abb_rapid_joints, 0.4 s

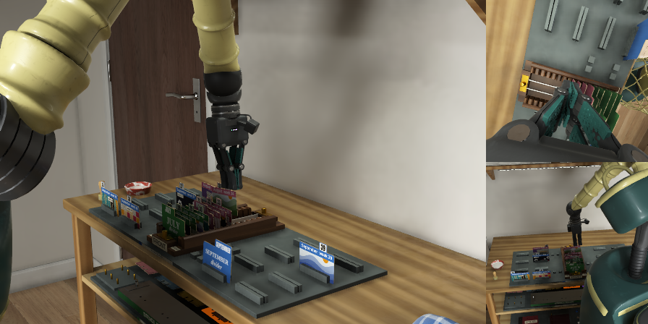R joints 142 8 15 109 -31 -42 -36, 697 -167 141, -4 -10 -99, -93 36 0, 0. Torso joints 603. Camera -486 -1029 541, 80 56 -24, 57 -82 -2
MoveAbsJ [141.6,7.5,15.0,109.1,-31.3,-41.8,-36.4], vmax, fine, tool0;
g_MoveTo 0.3;
Set_torso [602.8];

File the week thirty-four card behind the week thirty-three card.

MoveAbsJ [140.1,7.0,14.8,109.1,-31.7,-40.0,-35.9], vmax, fine, tool0;
g_MoveTo 0.0;
